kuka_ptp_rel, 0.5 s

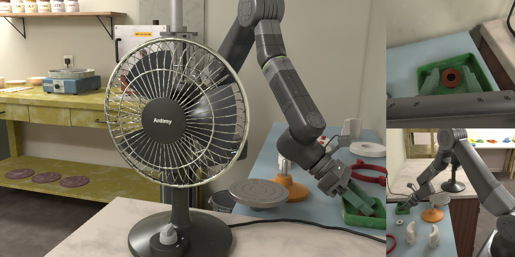R joints 8 58 74 90 30 65, 742 17 30, 70 40 -59, 50 -87 0, 43. Torso joints 483. Camera 1213 -756 424, -83 50 -25, 52 86 1

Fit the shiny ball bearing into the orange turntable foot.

PTP_REL {A1 -1.74, A2 -6.24, A3 6.11, A4 -2.86, A5 1.63, A6 0.42}
GRIP(57.8)
